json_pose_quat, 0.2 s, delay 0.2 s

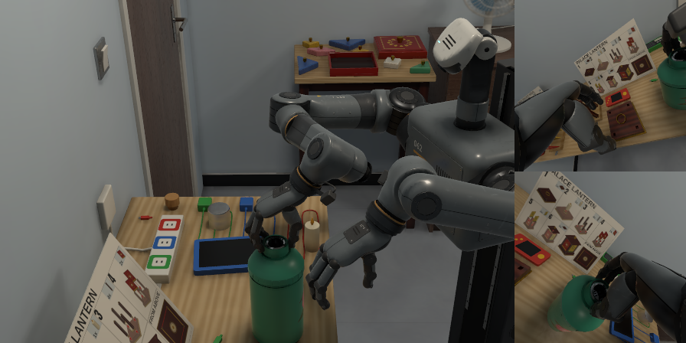R 527 69 1020, 1 1 -100, 94 -34 1, 44, tips 12 15 123, 26 74 125, 6 76 125, -14 67 121. L 487 310 1089, -1 1 -100, -100 8 1, 70, tips 17 -4 123, 28 -90 125, 6 -90 125, -16 -90 121. Camera 862 1086 1818, -25 -83 -51, -95 31 -4
{"right": {"position": [0.527, 0.069, 1.020], "rotation": [0.002, -0.819, -0.574, -0.010], "gripper": 0.044, "thumb": [0.012, 0.015, 0.123], "index": [0.026, 0.074, 0.125], "middle": [0.006, 0.076, 0.125], "ring": [-0.014, 0.067, 0.121]}, "left": {"position": [0.487, 0.310, 1.089], "rotation": [0.000, 0.679, -0.734, -0.006], "gripper": 0.070, "thumb": [0.017, -0.004, 0.123], "index": [0.028, -0.090, 0.125], "middle": [0.006, -0.090, 0.125], "ring": [-0.016, -0.090, 0.121]}}

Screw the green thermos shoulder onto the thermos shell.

{"right": {"position": [0.526, 0.070, 1.010], "rotation": [0.000, -0.868, -0.496, 0.000], "gripper": 0.029, "thumb": [0.020, 0.053, 0.112], "index": [0.024, 0.050, 0.119], "middle": [0.006, 0.060, 0.120], "ring": [-0.015, 0.067, 0.121]}, "left": {"position": [0.488, 0.310, 1.088], "rotation": [0.001, 0.679, -0.734, -0.006], "thumb": [0.017, -0.003, 0.124], "index": [0.027, -0.090, 0.125]}}
